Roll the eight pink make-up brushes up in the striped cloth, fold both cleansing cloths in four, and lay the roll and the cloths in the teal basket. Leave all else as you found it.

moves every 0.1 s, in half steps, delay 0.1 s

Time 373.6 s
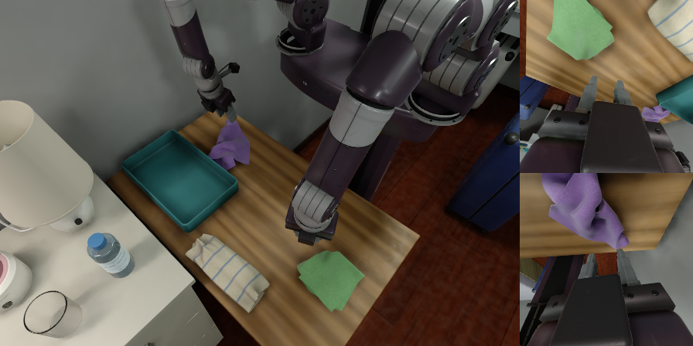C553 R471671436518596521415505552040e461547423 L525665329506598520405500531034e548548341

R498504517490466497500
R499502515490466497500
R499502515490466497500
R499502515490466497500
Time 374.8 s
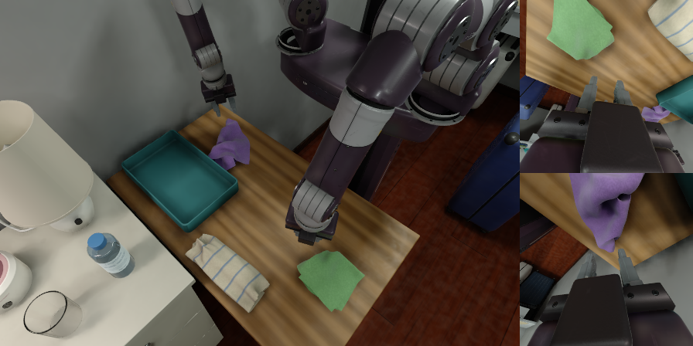C553 R469675445511599512403513478045e461549438 L525665329506598520405500531034e548548341

R500512513492466503500
R500510513492466503500
R503512513492466503500
R503512513492466503500
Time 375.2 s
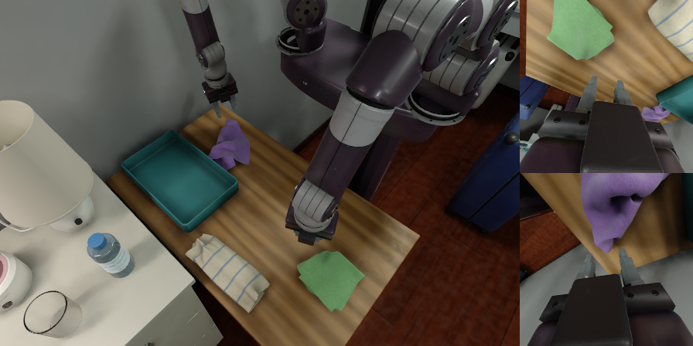C553 R469678448506599508412509453046e465552444 L525665329506598520405500531034e548548341

R500510513492466503503
R499508511495474502500e530510520 Le498500499
R501506507496484503500e524508510 Le496500498
R502500501497492501500
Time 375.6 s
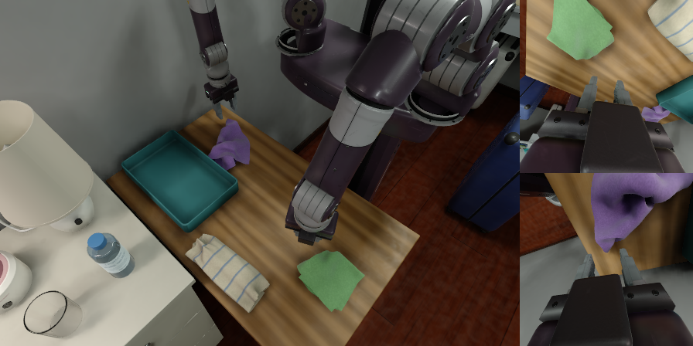C553 R468681450504600504423506437049e471554448 L525665329506598520405500531034e547548341

R502498501
L502500501
hold
hold
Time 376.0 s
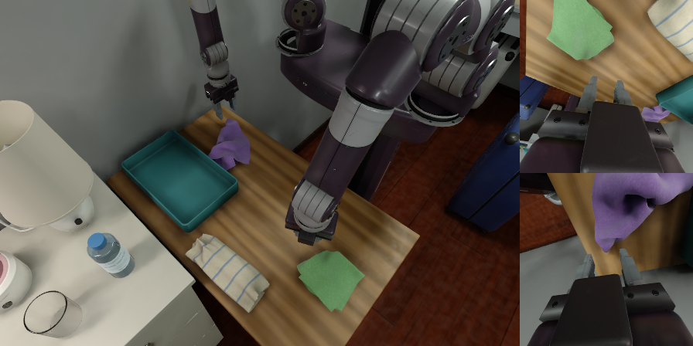C553 R468681451504600504424506436049e470554448 L525665329506598520405500531034e547548341

hold
R503504499499498502500
R503510499499496502497
R503518499498496504500
R503526499498494504500
